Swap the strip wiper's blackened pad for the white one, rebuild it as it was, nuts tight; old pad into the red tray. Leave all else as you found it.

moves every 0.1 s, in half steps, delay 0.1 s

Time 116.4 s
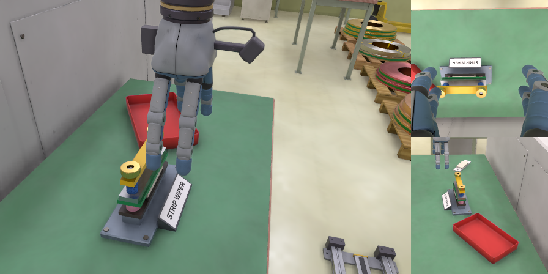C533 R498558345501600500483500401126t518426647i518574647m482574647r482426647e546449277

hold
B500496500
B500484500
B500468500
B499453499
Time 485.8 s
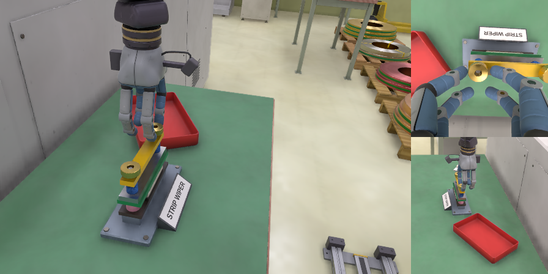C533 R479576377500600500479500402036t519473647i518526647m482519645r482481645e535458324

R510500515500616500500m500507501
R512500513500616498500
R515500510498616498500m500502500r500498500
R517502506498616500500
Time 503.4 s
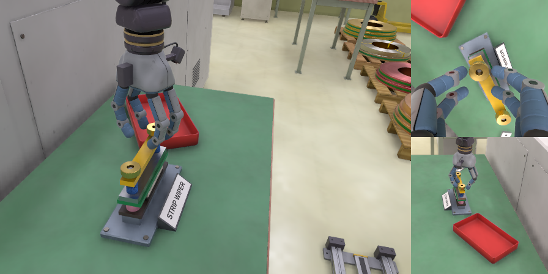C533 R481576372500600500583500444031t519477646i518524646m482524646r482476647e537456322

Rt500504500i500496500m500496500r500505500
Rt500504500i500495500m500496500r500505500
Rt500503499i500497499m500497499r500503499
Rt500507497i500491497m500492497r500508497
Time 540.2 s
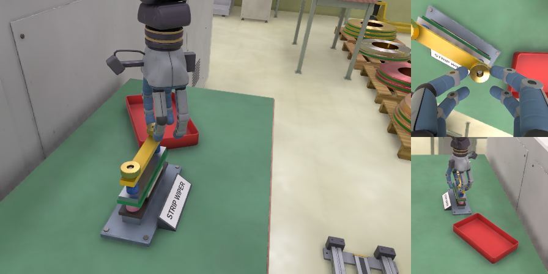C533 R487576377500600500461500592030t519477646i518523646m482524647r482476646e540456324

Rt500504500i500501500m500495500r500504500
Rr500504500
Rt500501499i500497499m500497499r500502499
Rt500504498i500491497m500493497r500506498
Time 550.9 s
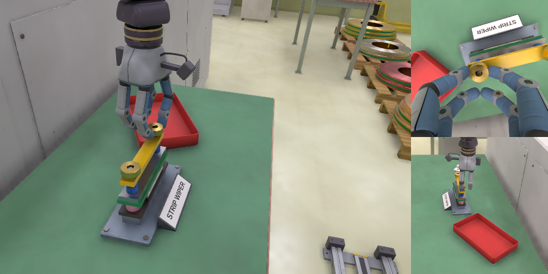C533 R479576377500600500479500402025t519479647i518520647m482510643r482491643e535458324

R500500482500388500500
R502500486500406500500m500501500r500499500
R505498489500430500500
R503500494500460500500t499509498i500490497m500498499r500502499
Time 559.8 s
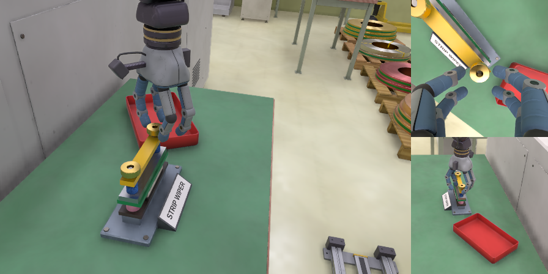C533 R487576378500600500444500583040t519472647i518528647m482528647r482472647e539456324

R502500482500616498500
R500500482500616500500
R494500483500616500500
R492500485498616500500
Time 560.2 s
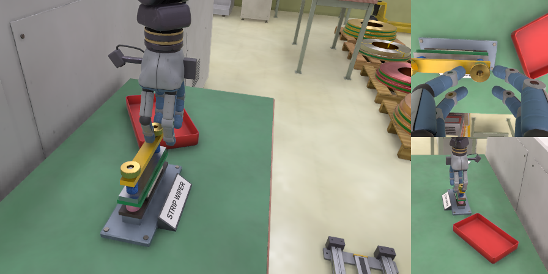C533 R488576374500600500531500595040t519472647i518528647m482528647r482472647e540455322

R488500487498616500500
R487500489498616500500
R483500492500616500500
R483500496500616500500
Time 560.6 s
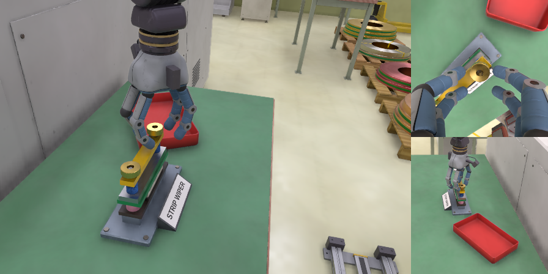C533 R485576372500600500590500543040t519472647i518528647m482528647r482472647e539455321

R484500498498616500500
R482500502498616500500
R484502504498608500500
R490500503500570500500
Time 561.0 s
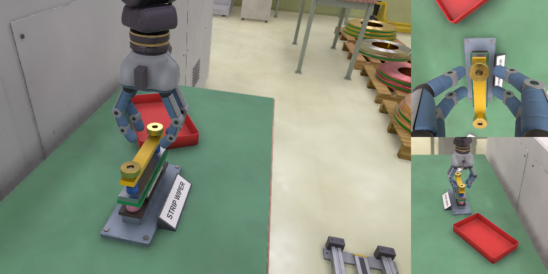C533 R482576372500600500593500464040t519472647i518528647m482528647r482472647e537456321

R496500502500530500500
hold
hold
Rt500502500i500498500m500498500r500502500
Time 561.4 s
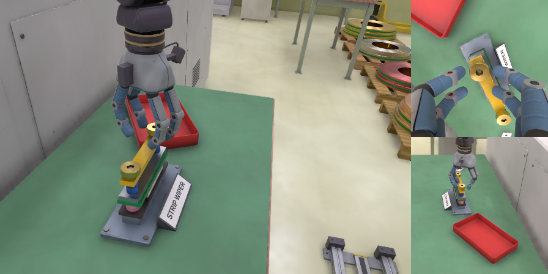C533 R481576372500600500583501444040t519472647i518528647m482528647r482472647e537456321

Rt500505500i500495500m500495500r500505500
Rm500495500r500505500
Rt500505500i500495500m500495500r500505500
Rt500505500i500495500m500495500r500505500
Rt500505500i500495500m500495500r500505500
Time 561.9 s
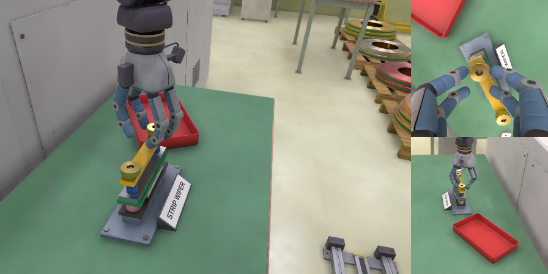C533 R481576372500600500583501445030t519477647i518523647m482523647r482477647e537456321

Rt500502499i500497499m500497499r500503499
Rt500506498i500491497m500492497r500508497
Rt500510496i500485494m500487495r500513495
Rt500511496i500484494m500487495r500513495
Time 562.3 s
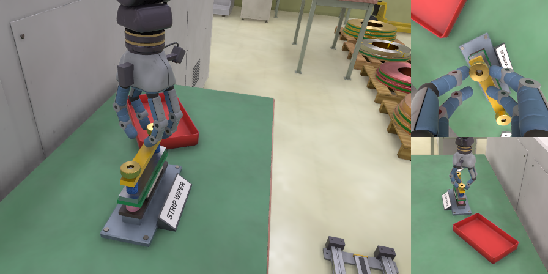C533 R481576372500600500583501445026t519479646i518521646m482516645r482484645e537456322

R500500500500498500500t500512496i500483494m500489496r500511496
R502500498500490500500t500512496m500494498r500506498
R504500498500478500500
R506498497500460500500
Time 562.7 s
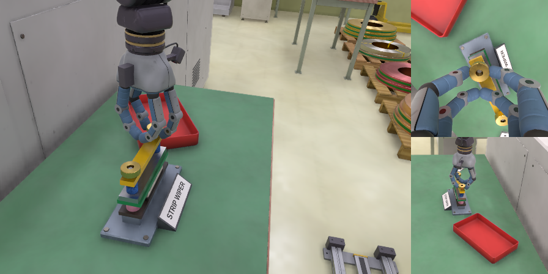C533 R481577372500600500585501447024t519480646i518520646m482507642r482493642e537456321

R510498497500440500500
R514500496502414500500
R516500498502394500500
R516500502502384500500
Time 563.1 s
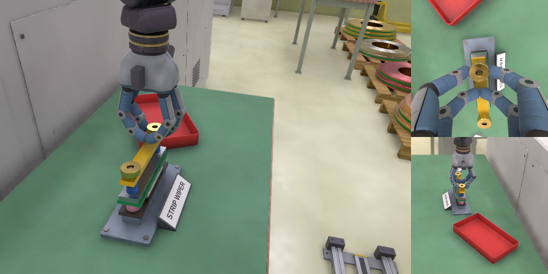C533 R483576372500600501600500494024t520480646i518520646m482507642r482494642e538455321

R517498504500380500500
R515498510500380500500i500484495m500498499r500502499
R514500513500380500500
R510500515502382500500t499510497i501485495m500499500r500501500
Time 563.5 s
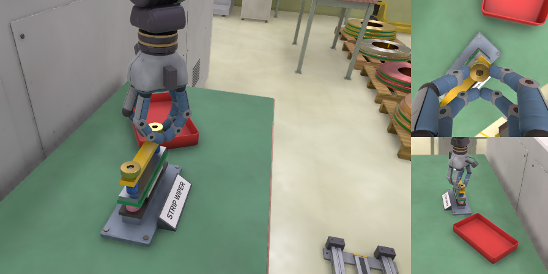C533 R486576373500600500572500569024t520481646i518521646m482507642r482493642e540455321

R508500515502382500500t499509497i501485495
R506500515502380500500i501486496m500500501r500500501
R500500518500380500500t499508497i501487496m500501500r500499500
R498500516500380500500i501488496m500501500r500499500
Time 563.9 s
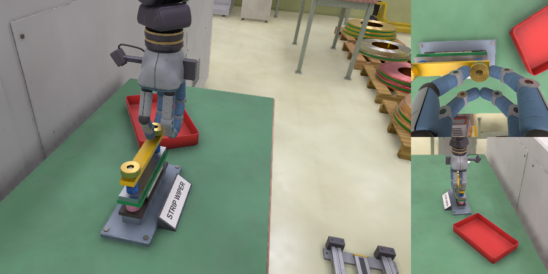C533 R487576376500600501498499600024t520480646i518520646m482507643r482493643e540455323

R496500517500380500500t499507498i501490497m500503501r500497501
R489500513502380500500t499507498i501490497
R489500513502382500500i501489497m500501501r500499501
R485500508500382500500t499506498i501491497m500502500r500498500
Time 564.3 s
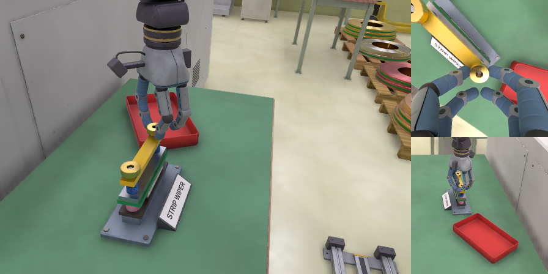C533 R487576379500600500432500574024t519480647i518521646m482509643r482491643e539456324

R485500508500380500500t499507498i501490497m500501500r500499500
R482500504502380500500t499506498i501492497m500502500r500498500
R482500500502382502500t499507498i501490497m500500501r500500501
R482500498500382502500t499509497i501487496m500497499r500503499
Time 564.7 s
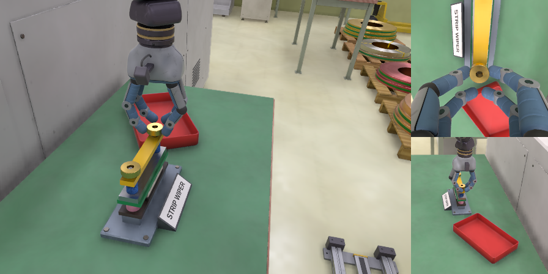C533 R483576380500600500400500500024t519480647i518520646m482511644r482489644e537458326

R483500492500382500500t500511496i501485495m500494498r500506498
R485500490502380500500i501486495r500505498
R486500485502380500500t500510496i501488496m500498499r500501499
R490498483502380502500t499509497i501489496m500501500r500499500
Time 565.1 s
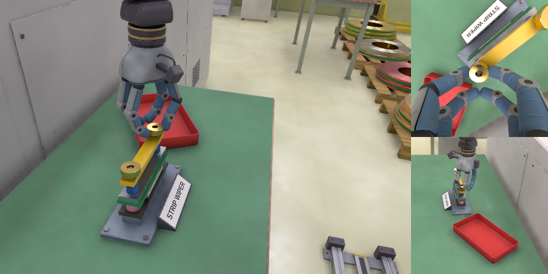C533 R480576378500600500440500420024t519480647i518520646m482507642r482493643e535458325

R492498483500382502500t498508497i501491497m500503501r500498501
R500500482500382500500t499507498i501492498r500497502
R500500482500384500500t499509497i501490497m500501500r500499500
R502500484502404500500i502490497
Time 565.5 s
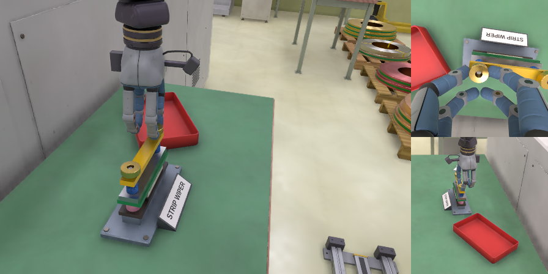C533 R479576375500600500518500402025t519479647i518520646m482509643r482491644e535457323

R503500490500428500500i502490497
R501500494500460500500t499511496i502487496m500498499r500503499
R502500498t499512496i502485495m500496499r500504499
Ri502485495
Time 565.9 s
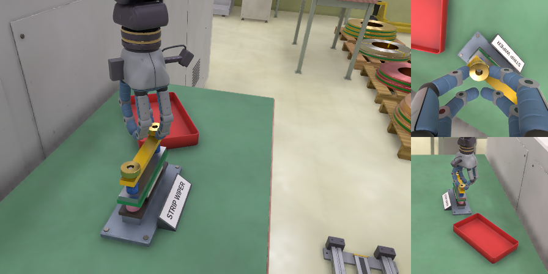C533 R479576373500600500558500418024t519480646i518520646m482508642r482492642e536457322

Ri501485495
Rt500508497i501489496m500499499r500501499
R500500500500506500500t500503499i500496499m500500499r500501500
R500500502500514500500t500499500i500501500m500501500r500499500
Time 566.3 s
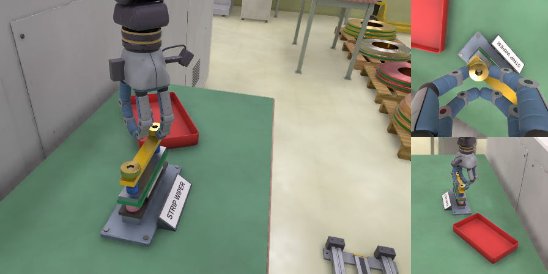C533 R480576373500600500556500417025t519479647i518520646m482507642r482493642e536457322

R498500504500528500500
R497500506500544500500i500501500m500501500r500498500
R497500510500572500500t500499500i500501500m500502500
R498500514498598500500t500497500i500503500m500504500r500497500
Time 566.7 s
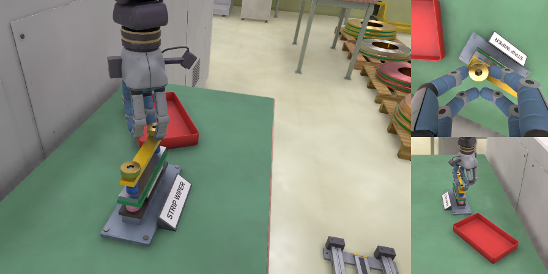C533 R479576374500600500528500404028t518477647i518522647m482508642r482492642e536457323

R500500516498610500500t500493500i500507500m500511502r500489502
R502500518500614500500m500515503r500484503
R506500517500614500500t500497500i500504500m500514503r500485503
R510502515498614500500m500510503r500490502
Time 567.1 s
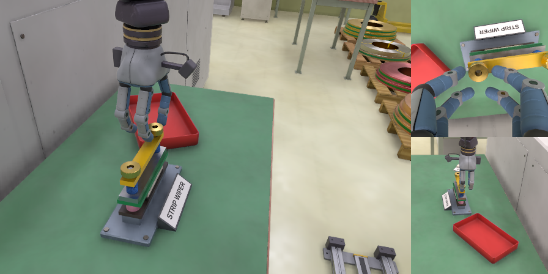C533 R479576378500600500452500412041t518471647i518528647m482521645r482478645e535458325

R512500513498614500500t500501500m500506502r500494502
R513500511498614498500r500497501
R515500506500614498500m500502500
R517502504500614500500r500499500
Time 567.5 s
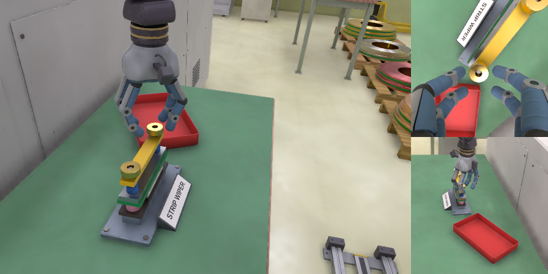C533 R482576380500600500404500473040t518472647i518528647m482527647r482473647e536458326

R518500500500614500500
R518500498498614500500
R515500494498614500500
R515500490500614500500
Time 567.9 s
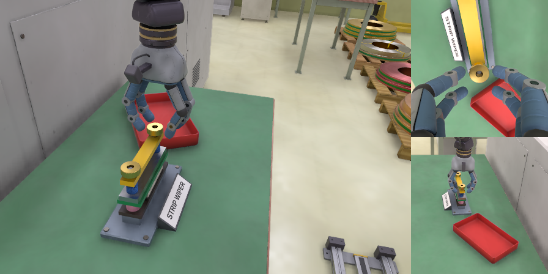C533 R486576380500600500414500550040t518472647i518528647m482528646r482472647e538457325

R513500486500614500500
R509500487500606500500
R505500491498570500500
hold
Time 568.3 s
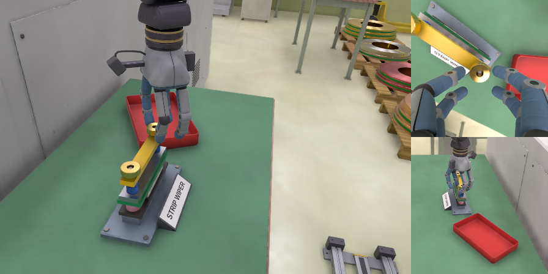C533 R487576377500600500465500594040t518472647i518528647m482528646r482472647e540456323

R500500500500506500500
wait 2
Rt500502500i500498500m500499500r500502500
Rt500506500i500495500m500495500r500505500
Rm500492500
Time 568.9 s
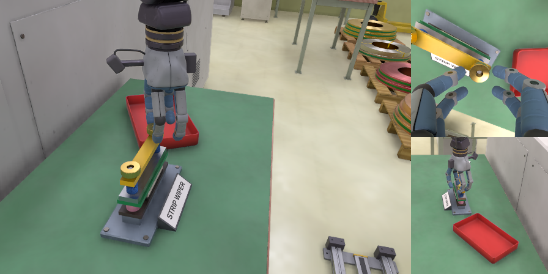C533 R487576377500600500468500595039t518473647i518527647m482528646r482473647e540456323

Rt500506500i500495500m500496500r500505500
Rt500506500i500495500m500495500r500505500
Ri500495500m500496500r500505500
Rt500503499i500496499m500496499r500504499
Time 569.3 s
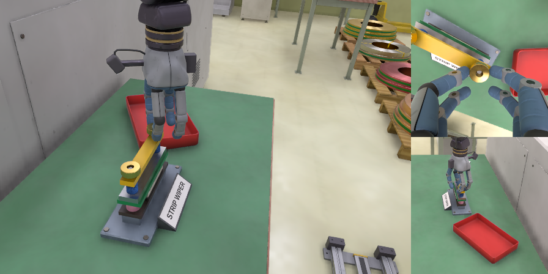C533 R487576377500600500468500595027t518479647i518522647m482521646r482479647e540456323

Rt500507497i500489496m500491497r500509497
R500500500500498500500t500511495i500483493m500486494r500513494
R500500502500490500500t500512495i500484494r500512495
R500498502500478500500t500513496i500482494m500490497r500509497
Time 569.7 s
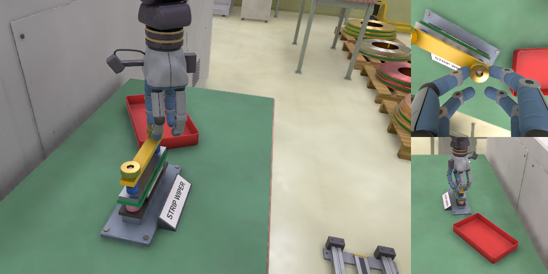C533 R487576377500600500467500594025t519480646i518521646m482510643r482489643e540456324

R499498506500458500500m500496499
R495498509500438500500
R491500511500414500500t499511496i500484495m500499500r500501500
R487500510502396500500t499509497i500488496m500502501r500498501
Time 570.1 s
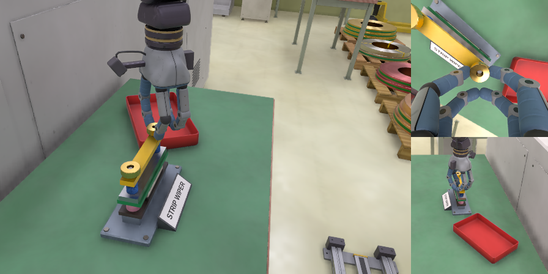C533 R487576379500600500437500578024t519481647i518520646m482506642r482493642e539456325

R485500508502384500500t499507498i500490497m500504502r500496502
R483498508502382500500t499506498i500492498m500506502r500494502
R483500506500382500500t499505498i500494498m500506502r500494502
R482500502500382502500t499505499i500495499m500506502r500495502
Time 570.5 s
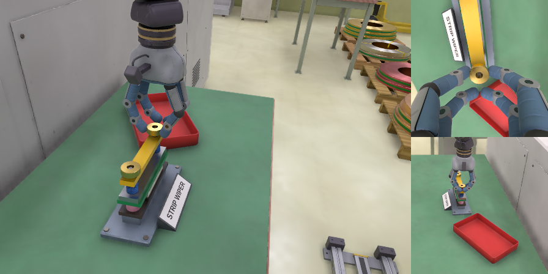C533 R484576380500600500401500510024t519480647i518520646m482511644r482489644e537458326

R482500498502380502500t499506498m500502501r500498501
R483500492502380500500t500509497i501491497m500498499r500502499
R484500488502382500500i501491497m500497499
R488500485500382500500m500497499
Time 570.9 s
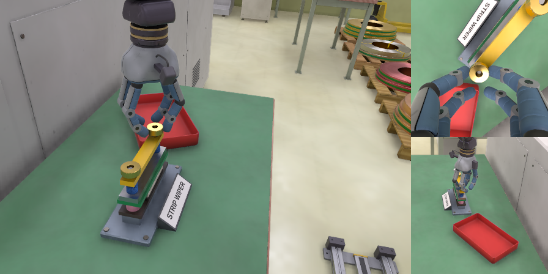C533 R480576379500600500426500433025t519480647i518520647m482513644r482487645e535458325

R492498485500382502500t499508498m500499500
R492500485500382502500t499509497i501491497m500498499r500502499
R498500482502382500500t499508497i501492498m500500501r500500501
R500500482502386500500t499507498i501493499m500502501r500498501
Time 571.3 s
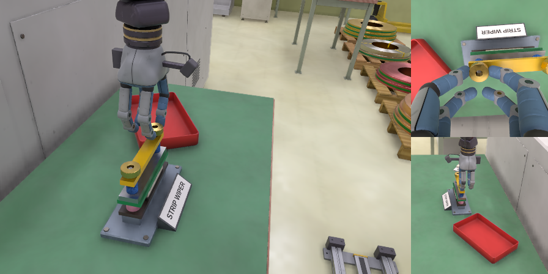C533 R479576376500600500498500400025t519480647i518520646m482511644r482489644e535458324

R502500484500404500500t499506498i501495498m500503501r500497501
R505500487500428500500t499505499i501495499m500504501r500497501
R501500492500460500500t499506498i501494498m500502500
Ri501495498m500502500
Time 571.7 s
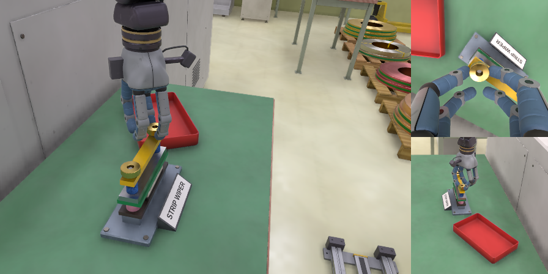C533 R480576373500600500556500417025t519479647i518521647m482514645r482486645e536457322

Ri501495499m500499500
Rt500507497i501493498m500498499r500502499
Rt500506498i501493498m500497499
R500500500500506500500t500502500i500498500m500500499r500501500
R500500502500514500500t500500501i500501500m500502501r500499501
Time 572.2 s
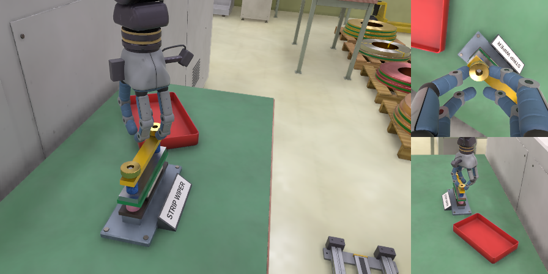C533 R479576373500600500557500418025t519479647i518520646m482512644r482487645e536457322

R498500504500528500500t500499500m500503501r500498501
R497500506500546500500i500501500m500503501r500497501
R497500510500574500500t500499499i500501500m500503500r500497500
R498500514498600500500t500497500i500503500m500504500r500496500
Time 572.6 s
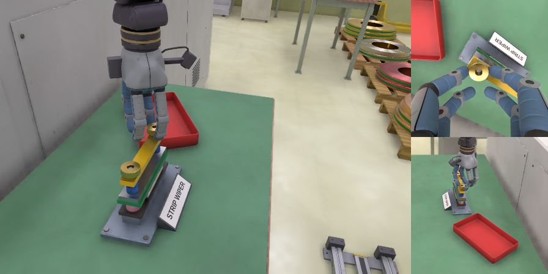C533 R479576374500600500536500407029t519477647i518522647m482515645r482485646e536457323

R500500516498612500500t500494500i500507500m500509501r500491501
R502500518498616500500t500494500m500510502r500490501
R506500517500616500500t500497500i500504500r500491501
R510502515500616500500t500500499m500505501
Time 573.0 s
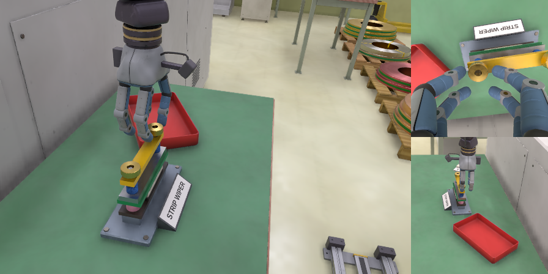C533 R479576378500600500460500408040t519471647i518528647m482524646r482476646e535458324

R514500513500616500500m500503500r500497500
R515500510498616500500
R517500506498616500500
R516500502498616498500
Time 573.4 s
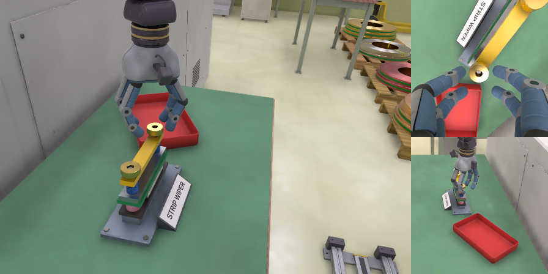C533 R482576380500600500403500476040t519472646i518528647m482528646r482472646e537458326

R518500500498616498500
R516500498500616500500
R515500494500616500500
R513500490500616500500
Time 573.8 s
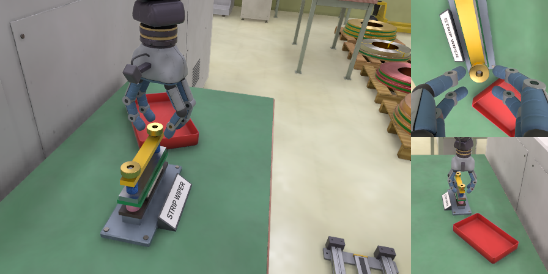C533 R486576379500600500416500554040t519472646i518528647m482528646r482472646e539457325

R513500486498616500500
R508500485498616500500
R506502483498616500500
R502500484500616500500
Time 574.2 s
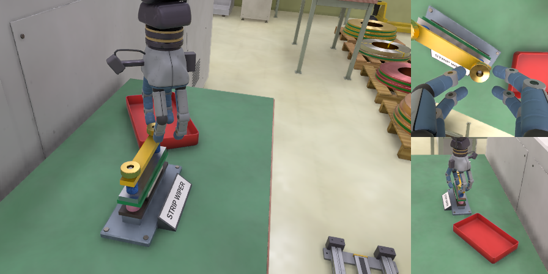C533 R488576377500600500481500598040t519472646i518528647m482528646r482472646e540455323

R500500482500616498500
R496500482498616498500
R492500485498616500500
R488500485500616500500
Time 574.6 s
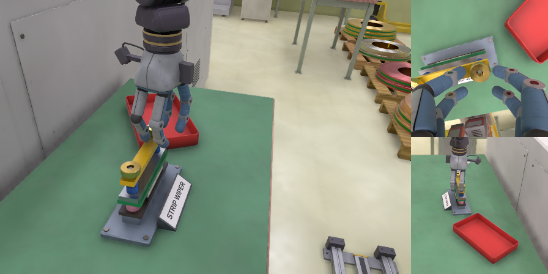C533 R487576373500600500558500581040t519472646i518528647m482528646r482472646e540455321

R484500488500616500500
R483500492500616500500
R483500496498616500500
R484502498498616500500
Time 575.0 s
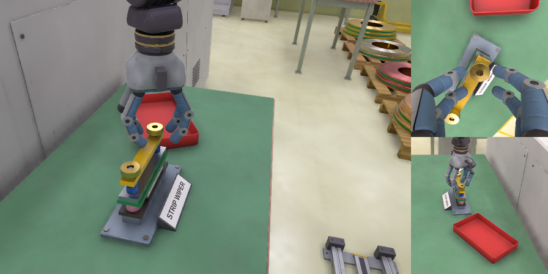C533 R484576371500600500599500513040t519472646i518528647m482528646r482472646e539455321

R484500502498616500500
R484500504500608500500
R489500505500570500500
R496500502500530500500
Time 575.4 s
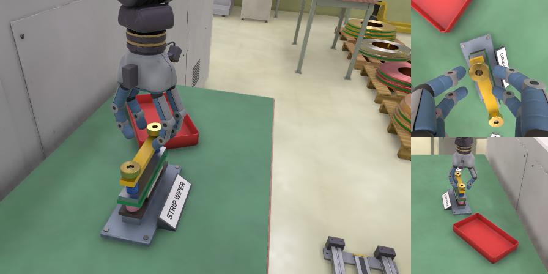C533 R481576372500600500586500449040t519472646i518528647m482528646r482472646e537456321

hold
hold
Rt500501500i500498500m500499500r500501500
Rt500505500i500495500m500495500r500505500
Rt500508500m500492500
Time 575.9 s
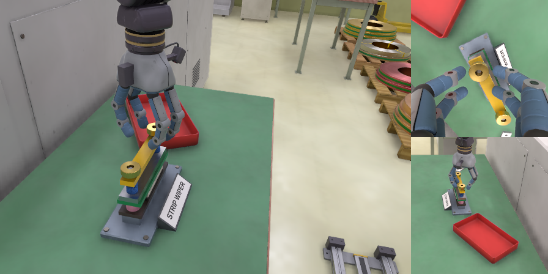C533 R481576372500600500583500444037t519474646i518527647m482527646r482473646e537456321

Rt500504500i500495500m500495500r500505500
Rt500504500i500495500m500495500r500505500
Rt500499500i500495500m500496500r500505500
Rt500501500i500498500m500498500r500501500
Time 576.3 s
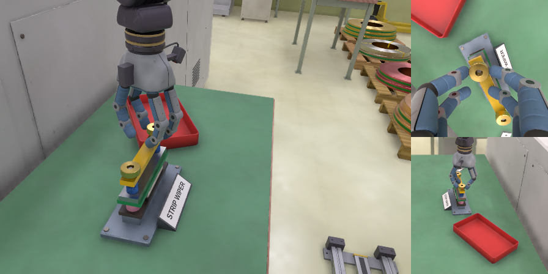C533 R481576372500600500583500444028t519478647i518522647m482520646r482479646e537456321

Rt500506498i500492497m500493498r500506498
Rt500511497i500487495m500488496r500511496
Rt500512496i500484494m500486495r500514495
R500500500500498500500m500490496
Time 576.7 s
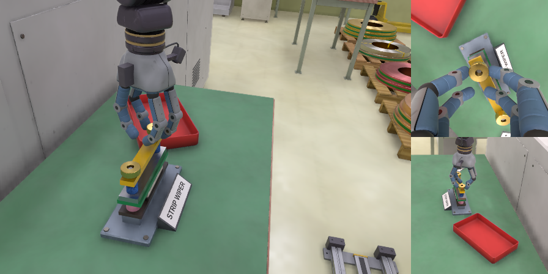C533 R481576372500600500583500444025t519479646i518520646m482512644r482487644e537456321

R500500498500490500500t500513496i500483494m500493497r500507497
R502500498500478500500r500504499
R506500497500458500500m500497499
R510500497500438500500
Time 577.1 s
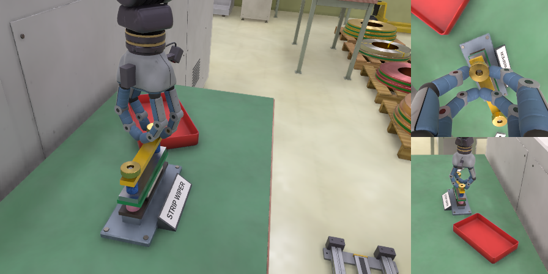C533 R481576372500600500591500458024t519480646i518520646m482506642r482493642e537456321

R514500496500414500500t499511497i500484495m500499500r500501500
R516498498502394500500t499510497i500486496m500500501r500499500
R516498502502384500500t499509497i500487496m500501501r500498501
R517500506502382500500t499507497i500489497m500503501r500497501
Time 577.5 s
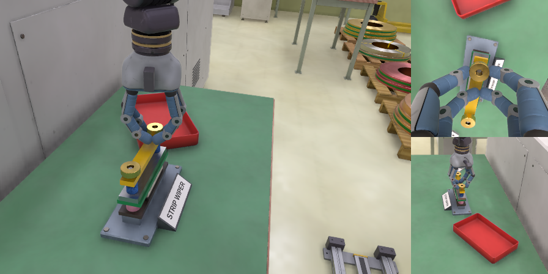C533 R484576371500600500597500525024t519480647i518521647m482507643r482492643e539455321

R515500510500382500500t499505498i500491498m500505502r500495502
R514500513500380500500t499504499i500493498m500506502r500494502
R510500515500380500500t500504499i500492498m500504501r500496501
R508500515502380500500t500506498i500489497m500500499r500500499
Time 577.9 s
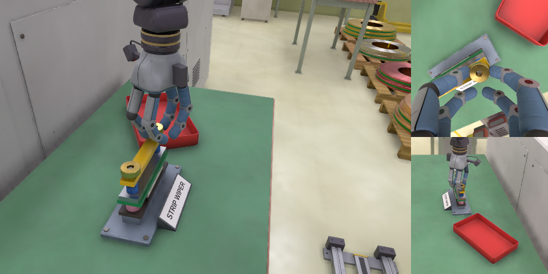C533 R487576374500600500548500588025t519480647i518521647m482512645r482487645e540455322

R504500518502382502500t500508498i500488496m500497499r500503499
R500500518500382502500i500487496m500496499r500504499
R498500516500382500500t499509497i500485495m500495499r500505499
R494500517502380500500i500487496m500498499r500502499
